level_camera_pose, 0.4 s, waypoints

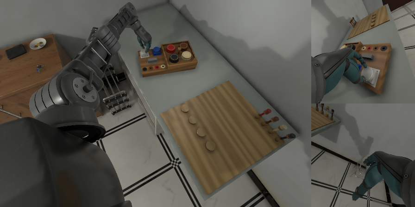R 342 572 -439, 0 100 0, 95 0 31, 96, tips 15 -12 123, 21 106 124, 4 106 125, -13 107 122. L -71 658 717, 0 100 0, -85 0 53, 10, tips 4 -29 124, 26 -63 124, 7 -44 69, -10 -42 62. Base. Head 72 64. Camera 1501, 0 90 44, 100 0 0
R585643140500600500595500531096t500500500i500500500m500500500r500500500 L482664429500600500415500553010t500500500i500500500m500500500r500500500 B500500500 E500500

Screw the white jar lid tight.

L482665429500600500415500553011t489504501i510498501m500500499r500500499 E499500
